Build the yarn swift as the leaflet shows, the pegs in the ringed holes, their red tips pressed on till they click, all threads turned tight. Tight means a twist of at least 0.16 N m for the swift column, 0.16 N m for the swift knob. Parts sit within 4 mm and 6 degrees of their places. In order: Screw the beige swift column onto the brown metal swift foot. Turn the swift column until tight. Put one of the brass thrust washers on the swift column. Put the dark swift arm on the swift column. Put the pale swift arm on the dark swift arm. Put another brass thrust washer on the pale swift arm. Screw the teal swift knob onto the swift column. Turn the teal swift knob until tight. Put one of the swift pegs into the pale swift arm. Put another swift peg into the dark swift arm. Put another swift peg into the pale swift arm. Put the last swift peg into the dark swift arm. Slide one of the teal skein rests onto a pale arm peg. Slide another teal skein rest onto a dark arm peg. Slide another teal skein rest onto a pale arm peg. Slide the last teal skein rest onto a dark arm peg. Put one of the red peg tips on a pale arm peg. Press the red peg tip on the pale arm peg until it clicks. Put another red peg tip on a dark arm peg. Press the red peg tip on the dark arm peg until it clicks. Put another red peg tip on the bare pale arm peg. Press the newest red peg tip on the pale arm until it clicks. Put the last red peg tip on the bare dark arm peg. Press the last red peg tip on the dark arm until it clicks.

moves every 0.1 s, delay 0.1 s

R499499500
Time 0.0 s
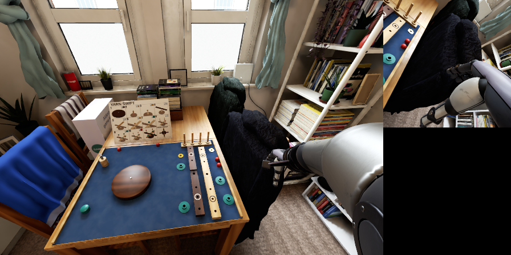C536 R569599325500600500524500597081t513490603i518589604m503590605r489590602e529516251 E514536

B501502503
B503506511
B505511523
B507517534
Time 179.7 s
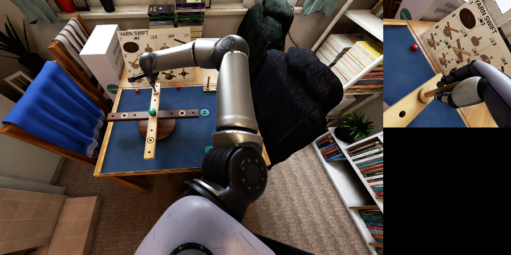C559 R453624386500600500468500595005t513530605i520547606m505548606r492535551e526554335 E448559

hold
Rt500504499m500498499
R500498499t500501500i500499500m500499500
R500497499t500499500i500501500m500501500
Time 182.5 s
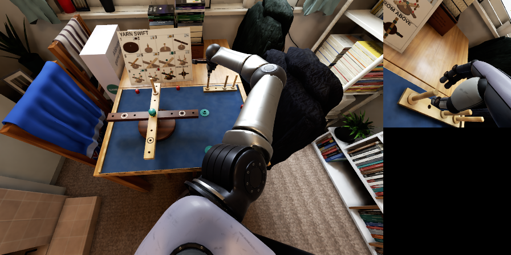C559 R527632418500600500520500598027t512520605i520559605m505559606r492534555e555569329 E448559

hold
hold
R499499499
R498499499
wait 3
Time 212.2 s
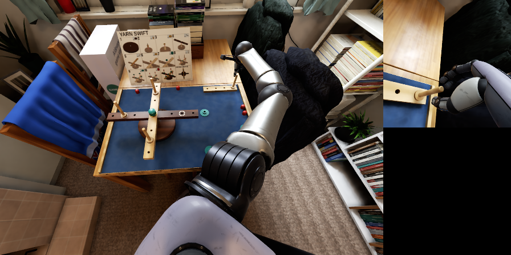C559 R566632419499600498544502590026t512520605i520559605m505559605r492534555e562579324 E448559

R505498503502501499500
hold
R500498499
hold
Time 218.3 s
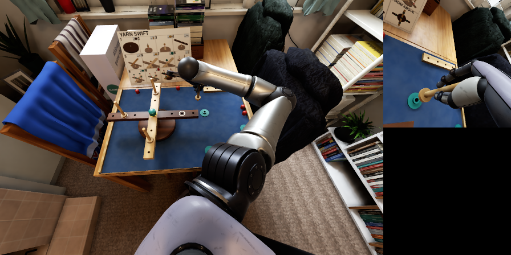C559 R502614364500600501554499584005t513530605i520546605m505548606r492535552e564578323 E448559

R451494456499502500500
R463510466498502500500
R476520478i499500500r500500499
R489517489
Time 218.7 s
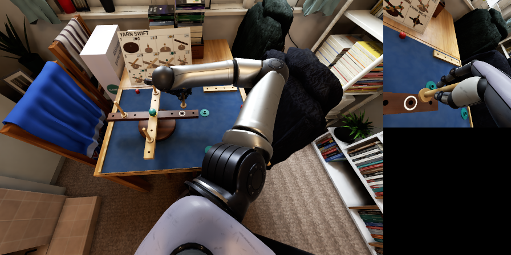C559 R490616353500600501555499583005t513530605i520546605m505548606r492535552e552564330 E448559

R496508495
hold
hold
hold
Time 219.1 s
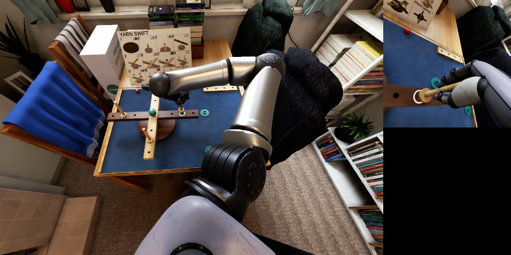C559 R489618352500600500556500583005t513530605i520547605m505548606r492535551e551563331 E448559

hold
hold
R500500500
hold
R499500500
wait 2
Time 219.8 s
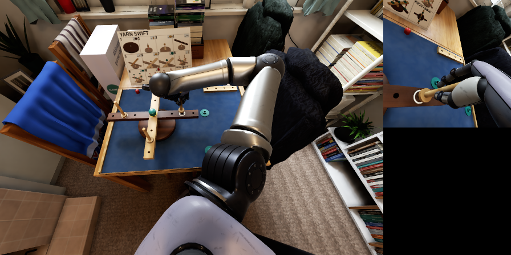C559 R489618352500600500556500583005t513530605i520547605m505548606r492535551e551563331 E448559

hold
R501500500
R503501500
hold
hold
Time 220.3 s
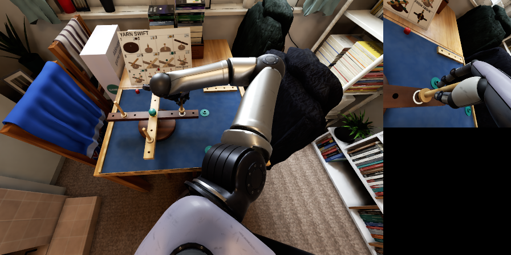C559 R490619353500600500556501583005t513530605i520547605m505548606r492535551e552563330 E448559

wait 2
R499500500
R499501500
R499503499
R499504499
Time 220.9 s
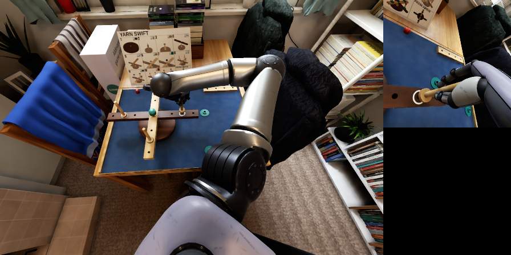C559 R490619353500600500556500583005t513530605i520547605m505548606r492535551e551563330 E448559

R499506499
R499508499
R499510499
R500510499
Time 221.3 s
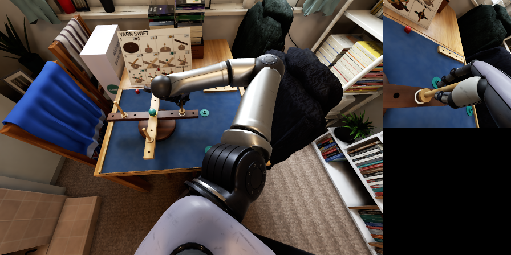C559 R490622353500600500555500583005t513530605i520547605m505548606r492535551e551563331 E448559

R500507499
hold
hold
hold
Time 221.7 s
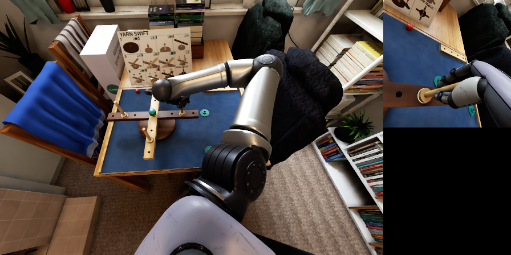C559 R490624353500600500556500583005t513530605i520547605m505548606r492535551e550564331 E448559

Rt499504499i500499500m500497499
R499498499t500501500m500499500
Rt500499500i500501500m500501500
R499496499t500498500i500503500m500502500
R500488499t500497500i500504500m500504500
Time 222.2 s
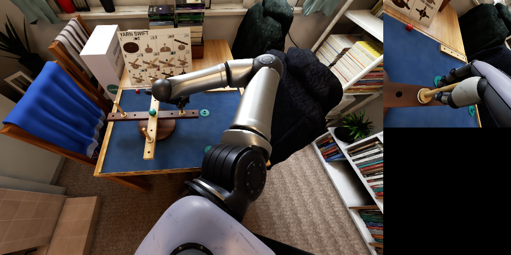C559 R490624353500600500556500583008t513528605i520548605m505550606r492535551e550563331 E448559

R500478499t500496500i500505500m500505500
R500466499t500492500i500509500m500509499r500500502
R499457499i500508500m500507499r500499503
R499454500r500499504
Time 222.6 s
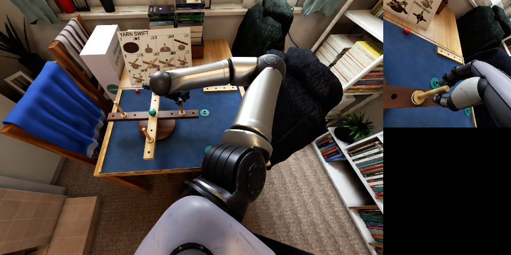C559 R490613353499600500556501583023t513522605i520556605m505557605r492534552e552563330 E448559

R499458500
R500472499
hold
hold
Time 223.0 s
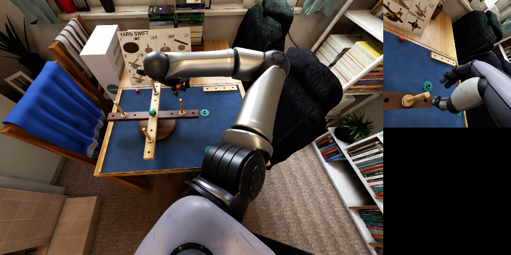C559 R490602353500600500555501583026t512520605i520558605m505559605r492534555e552560329 E448559

hold
B500500499
R499499499 B499503492
B497509477
B496516461
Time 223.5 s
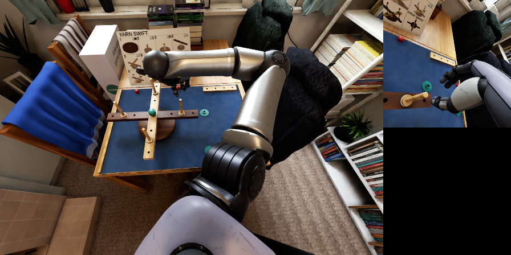C559 R490602352500600499556501583027t512520605i520558605m505559605r492534555e553560327 E448559

B495521448
B494525439
B493527433
B493528431
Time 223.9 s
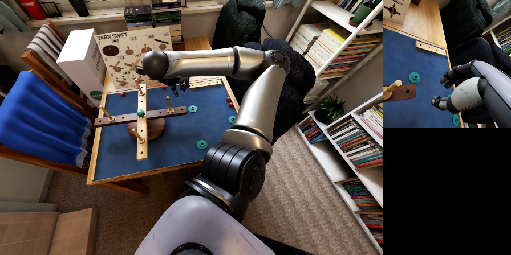C559 R490602352500600500555500583027t512520605i520558605m505559605r492534555e552560329 E448559

B494527434
B494524441
B495519452
B496514466
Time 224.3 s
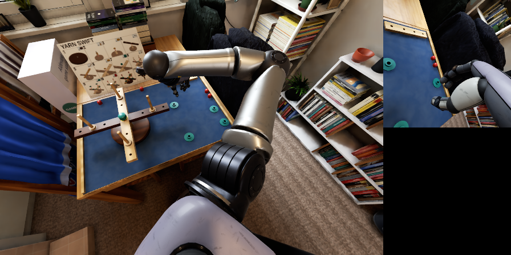C559 R490602353500600500555500583027t512520605i520558605m505559605r492534555e552560330 E448559

B498507481
hold
hold
hold
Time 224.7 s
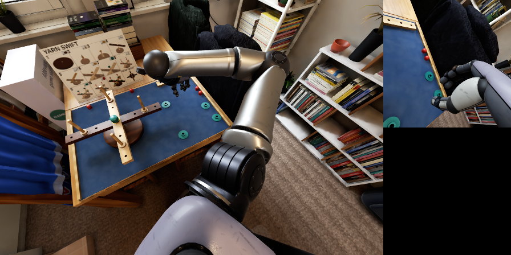C559 R490602353500600500556500583027t512520605i520558605m505559605r492534555e552560330 E448559

hold
hold
hold
hold
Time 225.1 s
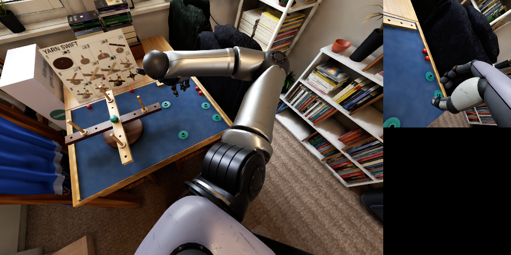C559 R490602353500600500556500583027t512520605i520558605m505559605r492534555e552560329 E448559

hold
Rt500497500i500505501m500496498
Rt500488501i498515502m499486489
Rt500477500i495524500m499478472
Rt500474498i494525497m500483467
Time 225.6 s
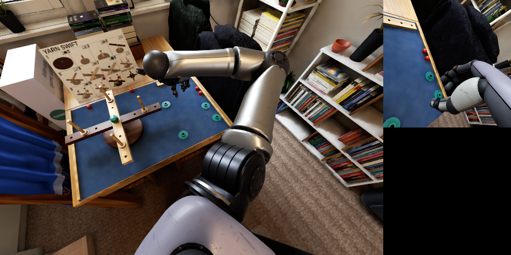C559 R490602353500600500556500583041t512505606i517577607m504541587r492534555e552560329 E448559

Rt500480497i495517496m501492473
Rm501498483
hold
Rm500500495
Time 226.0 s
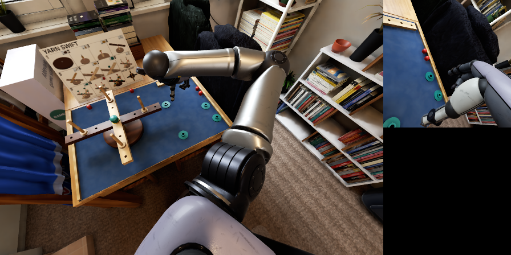C559 R490602353500600500556500583060t512490603i513589604m505537564r492534555e552560329 E448559

Rm500500498
hold
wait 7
R500515494502504503500t500506501i499493501
R500532489504509505500t500512498i499485494
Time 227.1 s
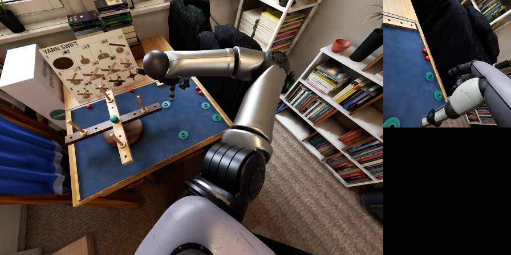C559 R490603352499600500557500582059t512491603i513588604m505537562r492534555e552560329 E448559

R501550483507514508500t501515492i500482488
R502561479509517510500t500514487i500487487
R502569476511519511500t501511489i501490492
R502571475511520511500t500511493
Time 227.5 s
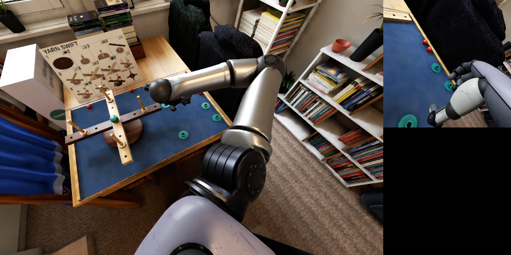C559 R490624346489599512572500570031t513508593i513568592m505537562r492534555e550563331 E448559

R501571475512519510500i501495500
R501569477511518509500i500496500e445509515
R500561481509515507500t500501500i500498500e447517512
R500549485506511505500t500501500m500500498r500501498e458522507
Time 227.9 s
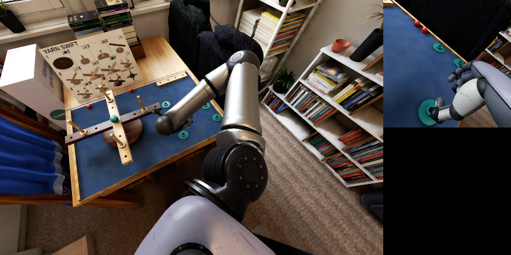C559 R490649339483594529585499552021t513516590i514562591m505537562r492534555e532565336 E448559

R500529491504506503500t500499500m500500499r500500501
Rt500500499i500497500m500500499r499500500
Rt500501500i500499500m500500501r500500502
R500499499i500498500m500500501r499500500
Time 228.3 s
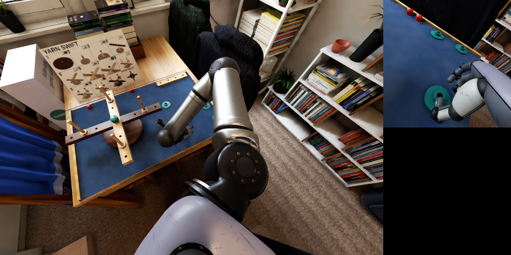C559 R490657337482593533588500547020t513516590i514561591m505537562r492534555e525570337 E448559

Ri500501500r500500501
R500501499
R500509499
R501517499
R500520499
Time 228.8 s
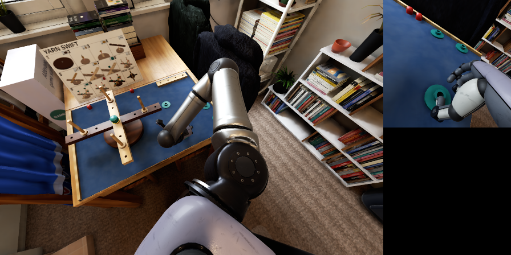C559 R491661337482593533588500547019t513517590i514561591m505537562r491534556e524571337 E448559

R500517499
R499510499
R500504499
hold
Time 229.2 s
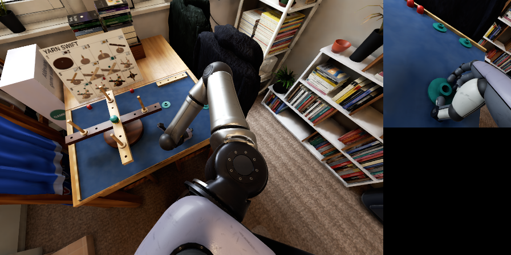C559 R491665337482593533588500547019t513517590i514561591m505537562r491534556e521573337 E448559

hold
Rt501504500i500496500
Rt501505500i500495500
hold
Ri501495500
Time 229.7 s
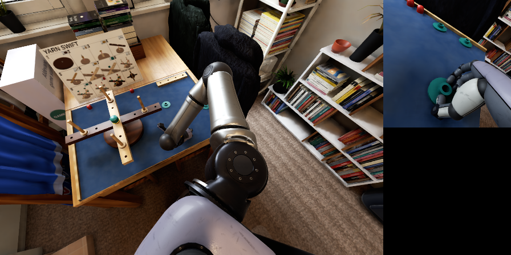C559 R491665337482593533588500547013t514521590i514557591m505537562r491534556e521573337 E448559

Rt500502500i500495500
hold
Rt500502500i500495500
Rt500500499i500498499r500500499
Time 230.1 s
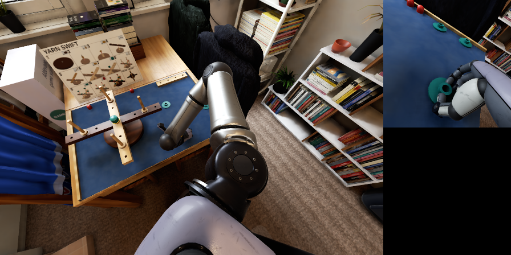C559 R491665337482593533588500547010t514522591i515553592m505537562r491534556e521573337 E448559

Rt500501499i500497498m500500498r500500497
Rt500502499m500500497
Rt501504499i501496499
Rm500500497r500500498
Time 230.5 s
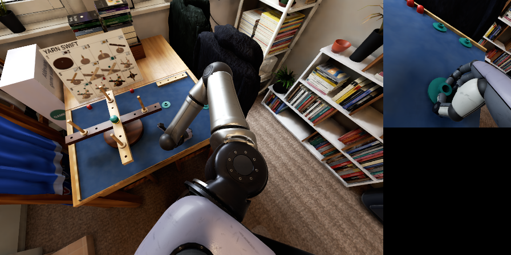C559 R491665337482593533588500547009t514523590i515553591m505537560r492534553e521573337 E448559

Rm500500497r500500498
Rr500500498
R500497499m500500498r500501498
R499485499
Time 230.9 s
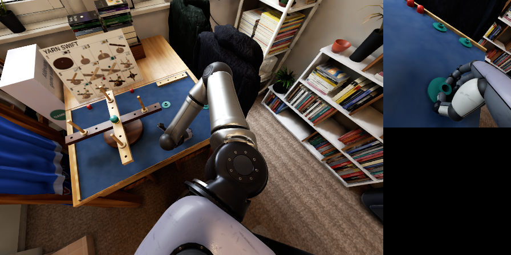C559 R491665336482593533588500547009t515524590i515553592m505537557r491534551e521573337 E448559

R499470499
R499452500
R500438500
R500429499e541479492
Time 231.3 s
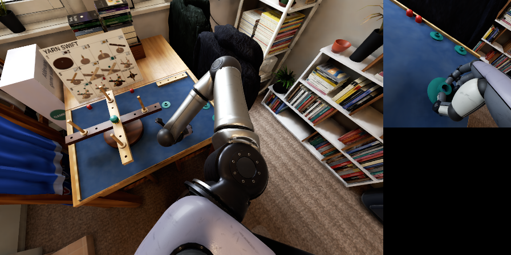C559 R491646337482593533588500547009t515524590i515553592m505537556r491535550e530566337 E448559

R500425499e540478490
R497424500500499499500e529471488
R492426502500497499500e515459486
R476436508500492499500e497451487
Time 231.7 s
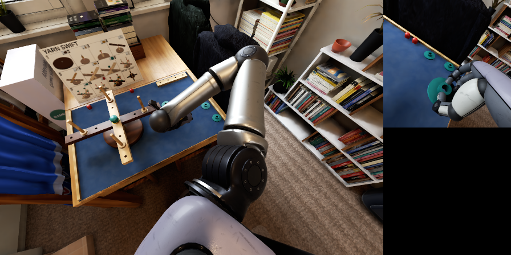C559 R489622337481593532587501549009t515524590i515553592m505537556r491535550e541555333 E448559

R459449515501486500500e483454489
R443468522501480500500e470466493
R434483525500477500500e463478497
R430494527500475500500
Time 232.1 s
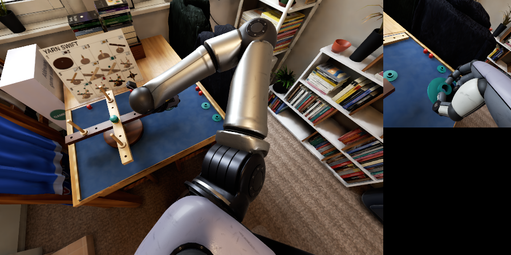C559 R472608344475593528575500566009t515524590i515553592m505537556r491535550e532542330 E448559

R429498527500474500500
R429500527501474500500
R429500527500474501500
R428500528500474501500
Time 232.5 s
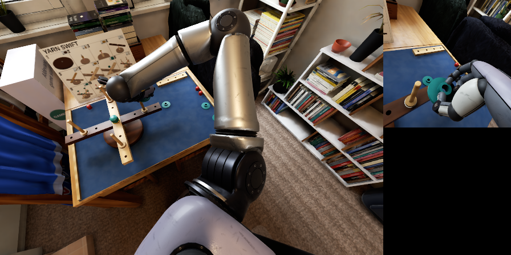C559 R443608355468593517547500588009t515524590i515553592m505537556r491535550e517540329 E448559

R428500528500474501500
R429499528501474501500
R429500528501474501500
R430501527501474501500
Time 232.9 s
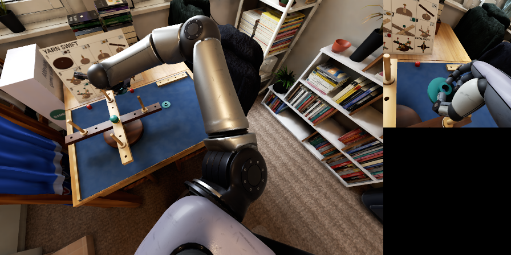C559 R420608364464593507520500598009t515524590i515553592m505537556r491535550e502544328 E448559

R433503526500476501500
R444508522500480501500
R458512517501484502500
R476510510
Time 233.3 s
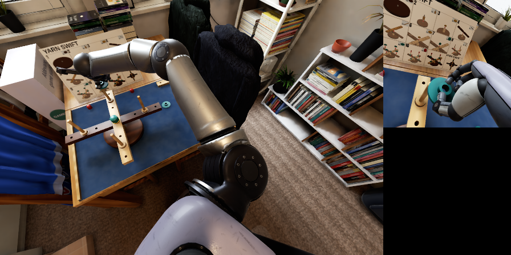C559 R397611372463593496492501600009t515524590i515553592m505537556r491535550e487554325 E448559

R491506504501496501500
hold
hold
hold
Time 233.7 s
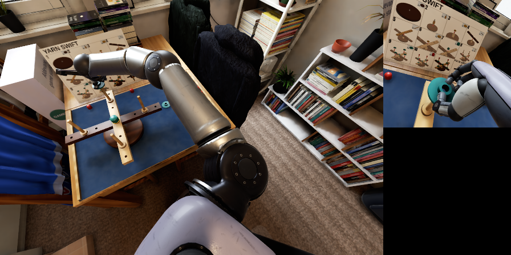C559 R396612373463593496490500600009t515524590i515553592m505537556r491535550e484557324 E448559

hold
R500499499
hold
R500500499
R500503499
R501507499
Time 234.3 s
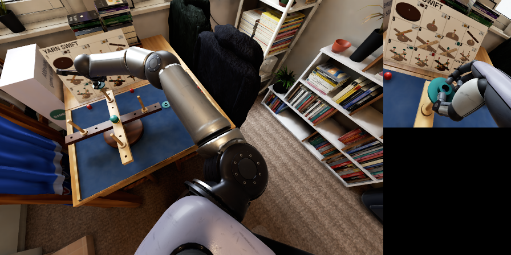C559 R396613373463593496490500600009t515524590i515553592m505537556r491535550e484558324 E448559

R501512498
R500517498
R500523498
R500529499
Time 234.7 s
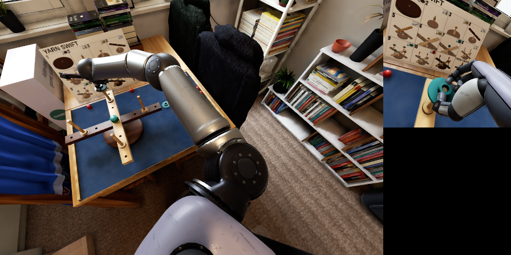C559 R396618373463593496490500600009t515524590i515553592m505537556r491535550e484560324 E448559

R500534499
R500536499
R500532498
R500525498
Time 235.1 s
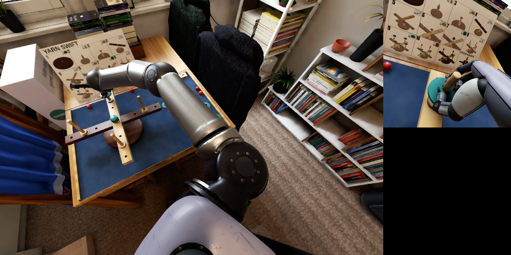C559 R396630373463593496490500600009t515524590i515553592m505537556r491535550e481567324 E448559

R500516498
R500508499
hold
hold
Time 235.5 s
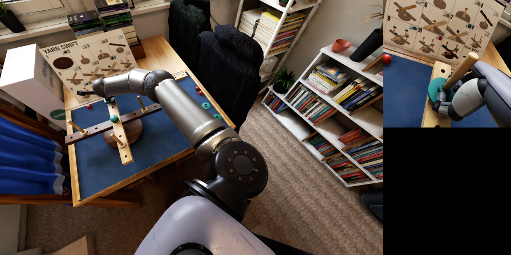C559 R396636373463593496490500600009t515524590i515553592m505537556r491535550e480570323 E448559

R501499498t500501499i501495497
hold
hold
hold
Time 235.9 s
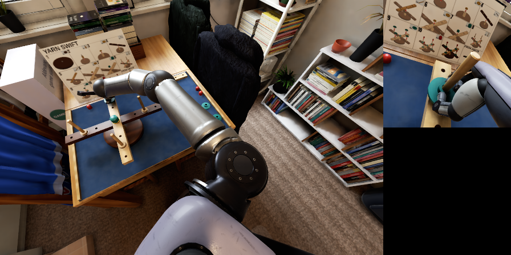C559 R396636373463593496490500600009t515523590i515552591m505537556r491535550e480570323 E448559

hold
hold
hold
R501498498
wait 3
